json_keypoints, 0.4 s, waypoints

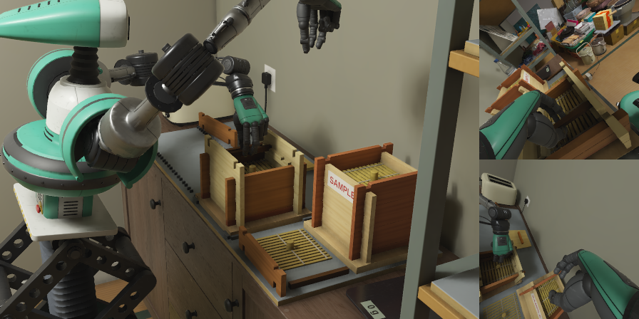R 497 -248 496, 0 1 -100, 82 57 0, 31, tips 15 24 124, 24 70 125, 6 69 125, -10 40 66, -21 39 59. L 452 -23 171, -2 -4 -100, 4 100 -4, 13, tips 15 -33 124, 23 -61 126, 5 -60 125, -10 -39 63, -22 -39 57. Base. Camera -234 -1419 842, 39 82 -41, 90 -43 0
{"right": {"points": [497.3, -248.6, 615.7, 476.0, -262.2, 495.6, 517.7, -233.1, 495.7], "thumb": [15.0, 23.8, 124.3], "index": [23.6, 70.0, 125.5], "middle": [5.9, 69.3, 125.3], "ring": [-10.1, 39.9, 66.0], "little": [-21.0, 39.0, 59.3]}, "left": {"points": [454.7, -18.8, 291.4, 452.5, -7.1, 170.8, 451.1, -39.7, 172.1], "thumb": [14.9, -32.9, 124.0], "index": [22.8, -60.8, 125.5], "middle": [5.0, -60.3, 125.2], "ring": [-10.1, -39.4, 63.0], "little": [-21.5, -39.2, 56.5]}, "base": [0.0, 0.0, 0.000]}

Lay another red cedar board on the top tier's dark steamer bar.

{"right": {"points": [497.2, -248.7, 615.8, 475.9, -262.4, 495.7, 517.8, -233.1, 495.8], "thumb": [15.1, 23.7, 124.3], "index": [23.6, 70.1, 125.5], "middle": [5.9, 69.4, 125.4], "ring": [-10.3, 40.1, 65.5], "little": [-20.6, 39.0, 59.2]}, "left": {"points": [455.4, -14.5, 311.3, 453.4, 6.5, 190.4, 451.8, -44.7, 192.4], "thumb": [14.9, -23.2, 124.1], "index": [23.7, -70.1, 125.5], "middle": [6.0, -70.6, 125.1], "ring": [-10.2, -39.4, 64.5], "little": [-21.5, -39.2, 58.0]}, "base": [-0.1, 0.0, 0.000]}
